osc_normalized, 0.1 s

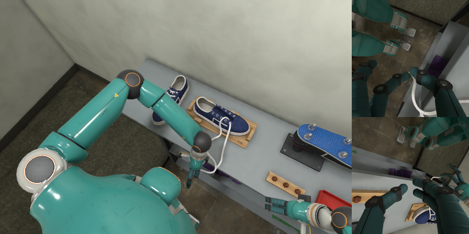R 304 -319 906, -4 46 -88, -40 81 44, 9, tips 0 -14 146, 12 12 147, -12 12 146. L 282 -23 784, -25 0 -97, 91 34 -23, 30, tips 0 8 144, 12 -72 147, -12 -6 145. Base. Camera 144 -131 1693, 31 31 -90, 54 -84 -10

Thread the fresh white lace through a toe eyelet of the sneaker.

[0.000, 0.000, 0.000, 0.000, 0.000, 0.000, 0.86, 0.000, 0.000, 0.000, 0.000, 0.000, 0.000, 0.000, 0.000, 0.000, 0.002, 0.010, -0.058, 0.000, 0.000, 0.000, 0.54, 0.000, 0.000, 0.000, 0.000, 0.000, 0.000, 0.000, 0.000, 0.000, 0.000, 0.000, 0.000]
